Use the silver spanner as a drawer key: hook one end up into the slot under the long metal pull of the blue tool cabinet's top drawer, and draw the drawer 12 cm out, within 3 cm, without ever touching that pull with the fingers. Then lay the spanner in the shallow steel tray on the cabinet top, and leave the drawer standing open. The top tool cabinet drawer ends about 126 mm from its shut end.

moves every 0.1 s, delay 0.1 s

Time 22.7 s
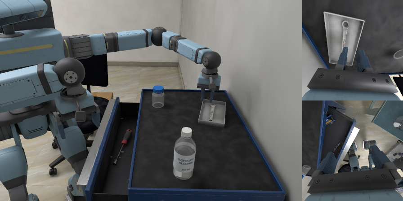C528 R445603392500600500418500443094e351571362 L560622483500600495405501530028e509574571

L486485504
L494493501
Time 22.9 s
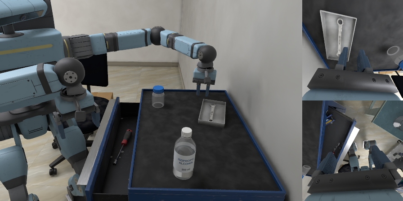C528 R445603392500600500418500443094e351571362 L557619484500600496405501530028e509574573

hold
hold
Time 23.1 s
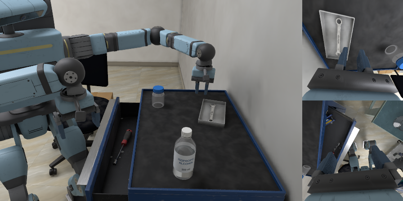C528 R445603392500600500418500443094e351571362 L556618484499600496405501530028e508574574

hold
hold
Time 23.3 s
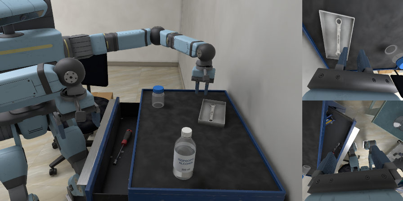C528 R445603392500600500418500443094e351571362 L556618484499600496405501530028e508574574

L500500500
hold
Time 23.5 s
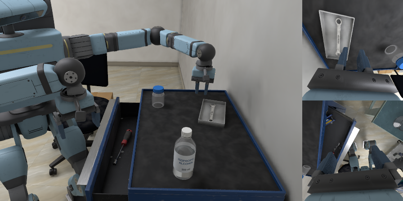C528 R445603392500600500418500443094e351571362 L556618484499600496405500530028e508574573

hold
hold
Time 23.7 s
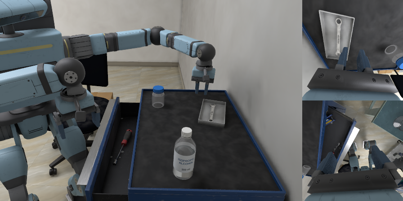C528 R445603392500600500418500443094e351571362 L556618484499600496405500530028e508574573

done
